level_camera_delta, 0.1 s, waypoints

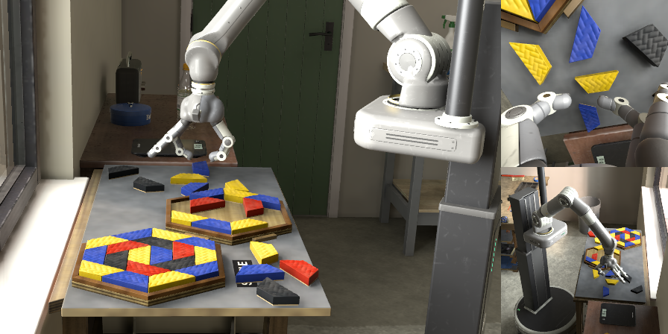R -104 552 1963, 0 100 0, -99 0 17, 42, tips 0 -34 158, 30 125 157, 0 31 160, -30 125 157. Base. Camera 1465, 1 28 96, 100 -5 0

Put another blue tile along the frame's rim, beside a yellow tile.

R496502546500483500501t500499500i500499500m500500500r500499500 B500500500
